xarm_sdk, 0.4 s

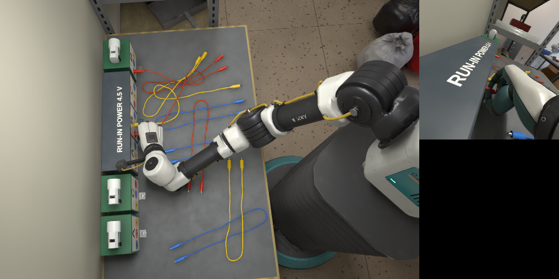R 334 -613 35, 6 -44 -90, -63 -71 31, 0, tips 19 37 106, 19 56 108, 7 45 63, -10 43 56, -22 42 51. Base. Camera 405 -212 1094, -20 -20 -96, -71 70 0
arm.set_servo_cartesian([333.9, -613.4, 34.5, 161.1, -18.6, -35.5])
arm.set_gripper_position(0)
arm.move_thumb(18.8, 36.8, 105.5)
arm.move_index(18.5, 56.5, 107.7)
arm.move_middle(6.7, 44.7, 62.8)
arm.move_ring(-9.8, 43.4, 55.8)
arm.move_little(-21.7, 41.7, 50.7)
base.move(0.0, 0.0, 0.0)

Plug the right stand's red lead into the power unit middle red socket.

arm.set_servo_cartesian([350.1, -618.9, 36.5, 161.2, -18.9, -35.2])
arm.move_thumb(21.7, 60.2, 89.4)
arm.move_index(23.6, 33.9, 90.3)
arm.move_middle(6.6, 44.7, 62.9)
arm.move_ring(-9.9, 43.5, 55.7)
arm.move_little(-21.3, 41.7, 50.8)
